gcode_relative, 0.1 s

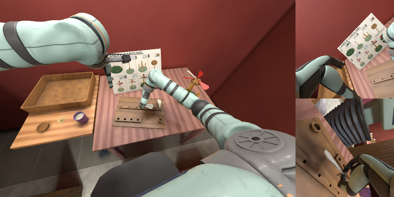R 463 -129 75, 24 30 -92, -83 55 -4, 0, tips 14 31 90, 16 45 92, 5 38 53. L 467 -2 335, 0 0 -100, -100 0 0, 81, tips 13 10 103, 18 -89 104, 3 -90 105. Camera 131 -29 604, 55 -24 -80, -35 -94 4

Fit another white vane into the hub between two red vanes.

T1 G91 G1 X-0.3 Y-10.9 Z8.0 A-0.2 B0.2 C-3.9 S0.0
